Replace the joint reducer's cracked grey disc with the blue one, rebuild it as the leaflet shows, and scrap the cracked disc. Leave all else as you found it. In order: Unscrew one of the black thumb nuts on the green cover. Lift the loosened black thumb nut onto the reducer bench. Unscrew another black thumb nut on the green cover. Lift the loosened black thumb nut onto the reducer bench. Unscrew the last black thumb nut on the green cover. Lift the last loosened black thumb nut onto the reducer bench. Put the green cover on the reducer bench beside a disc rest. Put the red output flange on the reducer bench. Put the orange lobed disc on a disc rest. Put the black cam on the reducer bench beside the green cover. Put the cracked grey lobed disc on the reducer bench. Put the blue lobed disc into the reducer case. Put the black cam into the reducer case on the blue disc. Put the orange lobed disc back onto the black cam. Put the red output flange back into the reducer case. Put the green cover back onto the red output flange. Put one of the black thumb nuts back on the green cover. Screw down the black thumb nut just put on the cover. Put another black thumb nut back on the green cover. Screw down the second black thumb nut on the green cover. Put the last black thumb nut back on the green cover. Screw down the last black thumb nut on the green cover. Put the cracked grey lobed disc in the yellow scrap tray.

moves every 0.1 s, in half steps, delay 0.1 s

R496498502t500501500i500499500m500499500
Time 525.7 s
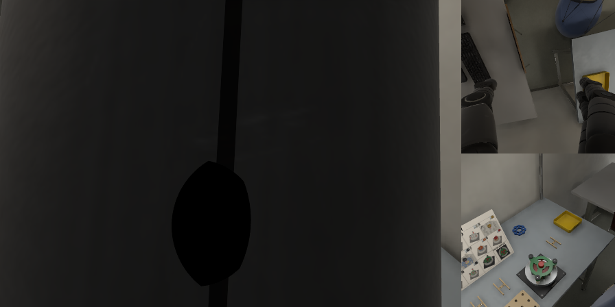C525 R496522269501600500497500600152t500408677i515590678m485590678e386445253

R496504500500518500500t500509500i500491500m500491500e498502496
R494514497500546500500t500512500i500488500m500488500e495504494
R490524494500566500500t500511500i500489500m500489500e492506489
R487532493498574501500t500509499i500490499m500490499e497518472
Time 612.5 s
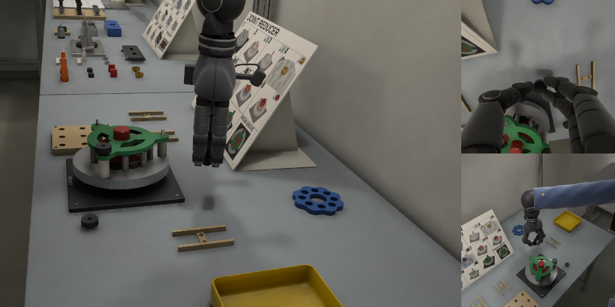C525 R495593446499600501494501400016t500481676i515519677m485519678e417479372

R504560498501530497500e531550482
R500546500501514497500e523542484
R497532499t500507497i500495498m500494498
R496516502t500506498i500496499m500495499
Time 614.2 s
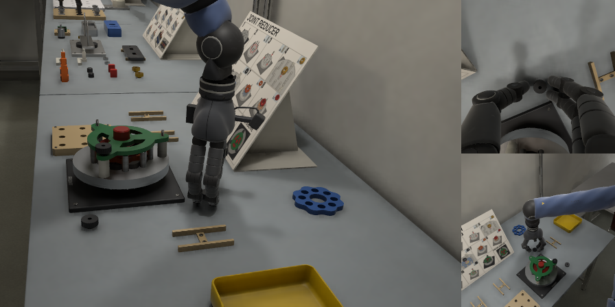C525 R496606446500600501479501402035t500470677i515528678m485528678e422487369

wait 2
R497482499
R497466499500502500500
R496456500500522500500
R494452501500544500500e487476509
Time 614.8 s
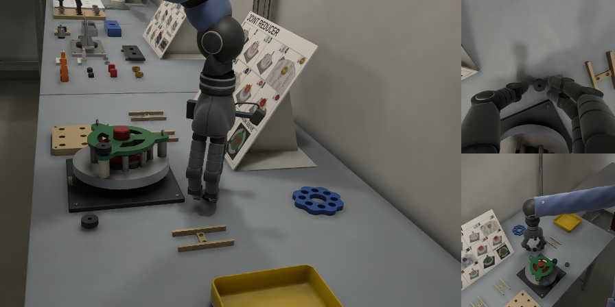C525 R495602446500600501476501403035t500470677i515528678m485528678e420485369

R491452500498560501500e481464515
R489450501498568501500e484476508
R489450501497574499500e480470513
R487454498498578501500e480468513
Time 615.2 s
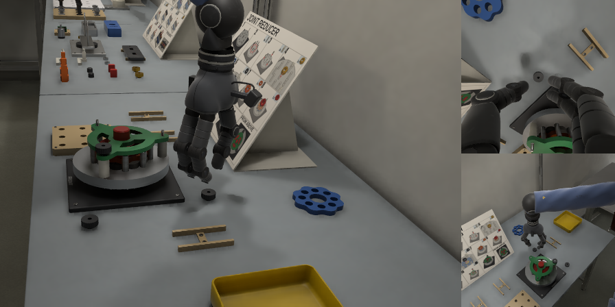C525 R494591446501600500434501425035t500470677i515528678m485528678e415478371

R486452498500582500500e484482504
R485454497500586500500e480474508
R480456497498590501500e478476505
R471458497498590501500e486494490
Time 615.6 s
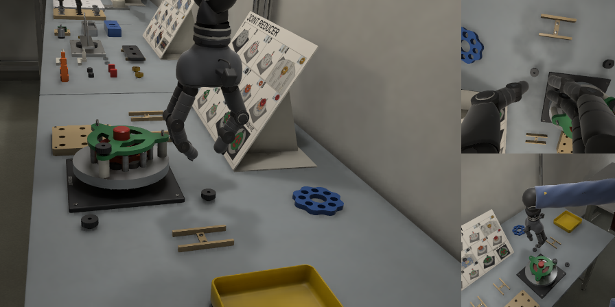C525 R491582445500600500402500480035t500470677i515528678m485528678e409471372

R464470496500592500500
R460476492500592500500
R460484492498588501500
R459488494499584503500e489512479
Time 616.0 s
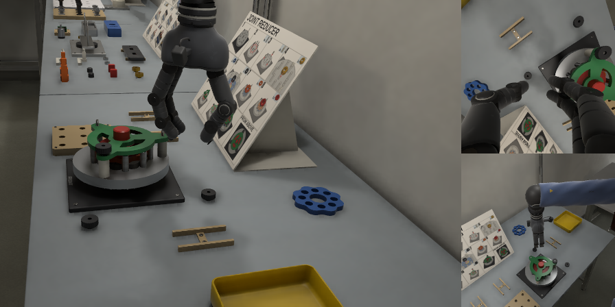C525 R484576444501600500412500547035t500470677i515528678m485528678e406475365

R460490496499582503500e476492488
R456492494498582501500e476496485
R456492494500582500500e479506477
R458496493501582502500e471494483
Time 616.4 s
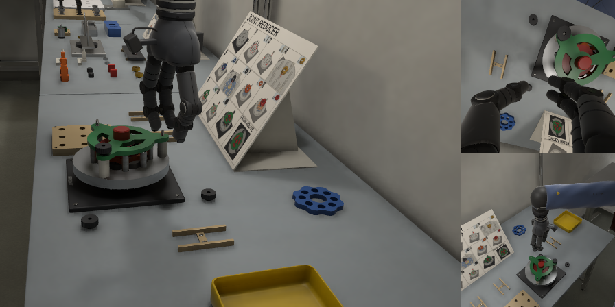C525 R475575443500600500457500590035t500470677i515528678m485528678e400474361

R457494491501584502500e464482492
R454490495500582500500e460480492
R454492495500582500500e462486488
R452494491500582500500e457482491
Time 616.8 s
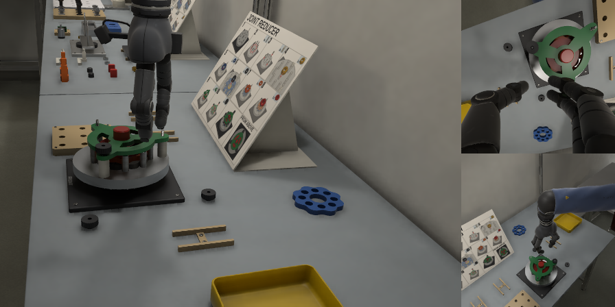C525 R466574441500600501519499598035t500470677i515528678m485528678e391469359

R452494491500580500500e464496483
R451494492500576500500e476516472
R453498493501572502500e484524465
R453502493501562502500e476510476
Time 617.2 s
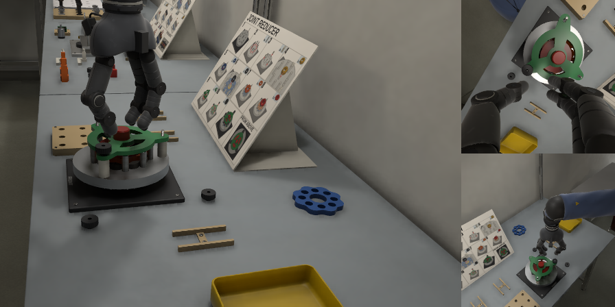C525 R456573439501600501571499570035t500470677i515528678m485528678e384470353

R459504494500548500500e463486494
R471506497500528500500e473486500
R484506499e495502496
R495508498e503510494
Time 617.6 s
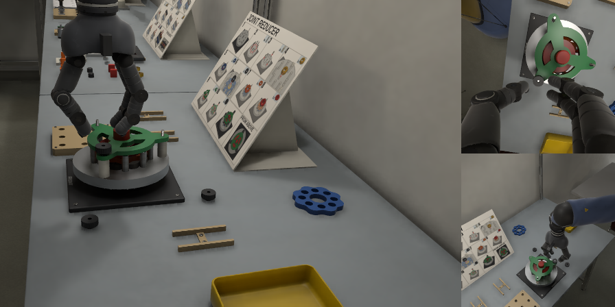C525 R448575438501600501589499546035t500470677i515528678m485528678e378468353

R499504498e504508495
Re505506497
R496496502
hold
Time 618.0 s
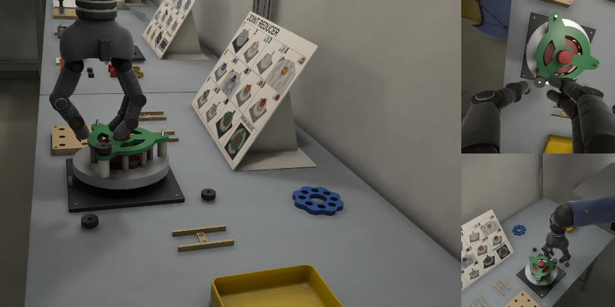C525 R449576438501600501589499546035t500470677i515528678m485528678e378468352

hold
hold
R498504501
R500512500
R500516500
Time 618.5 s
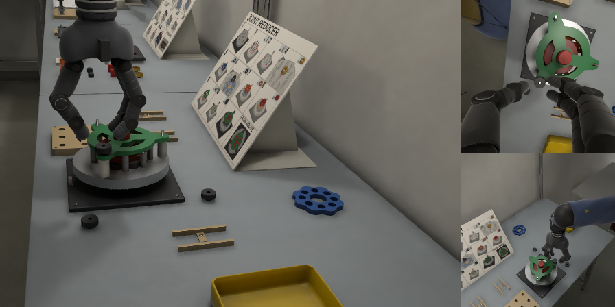C525 R449577438501600501589499546035t500470677i515528678m485528678e379469352

R498516501
R498512501
R497510499
R497506499
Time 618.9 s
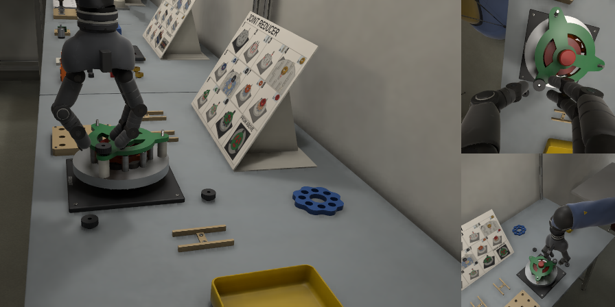C525 R449581438501600501589499546035t500470677i515528678m485528678e381471351

R498504501t500505500i500496500m500496500
Rm500495500
R496498502t500505500i500496500m500495500
Rt500505500i500496500m500495500
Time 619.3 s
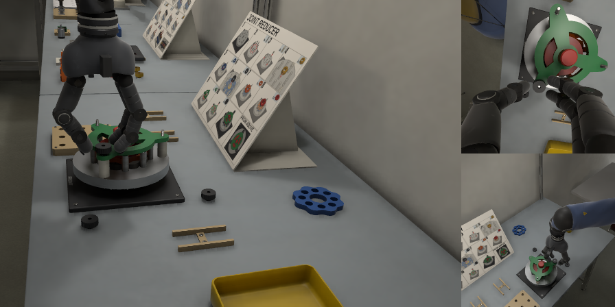C525 R449582438501600501589499546028t500474677i515525678m485525678e382471351

Rt500505500i500496500m500495500
Rt500505500i500496500m500495500
Rt500505500i500496500m500495500
Rt500500499i500496501m500500499
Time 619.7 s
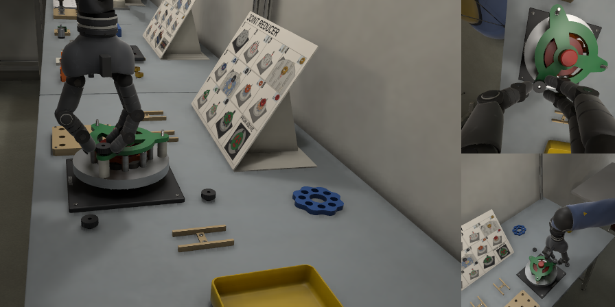C525 R449582438501600501589499546019t500479677i515521678m485521678e382471351

R498498501500494500500t500500499i500496500m500500499
R497498499500460500500i500495500
R499496498499424498500t500507498i500497498m500495499
R499496498499410498500t500513496i500493497m500491498
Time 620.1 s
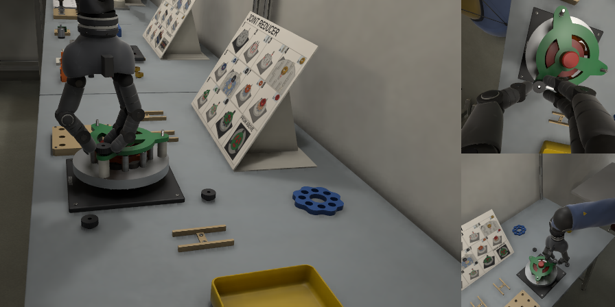C525 R449582437501600501577499564018t500479676i515518679m485520678e381471352

R499498498500408500500t500518494i500489495m500487496e494488510
R500498500500406500500
R501498502499406498500t500515494
R501498502499408498500
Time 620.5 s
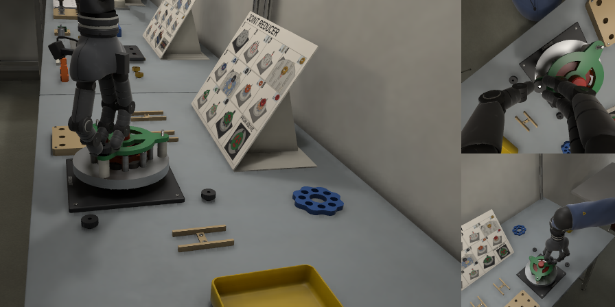C525 R449582437501600501517499599013t500482676i515516677m485518678e379467354

R501498502500406500500
R501498502500406500500e495492507
R500498504502408499500
R500498504502406499500
